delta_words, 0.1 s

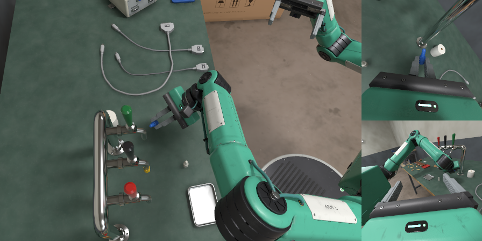R 349 568 563, -40 9 -91, -91 4 40, 110. L -24 760 346, -73 64 -21, -54 -36 76, 14. Camera 875, 6 91 42, 100 -6 0

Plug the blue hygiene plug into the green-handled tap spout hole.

R right 0 tipaway 0 L left 1 up 8 near 15 tipnear 7 cw 2 tipleft 7 close 14
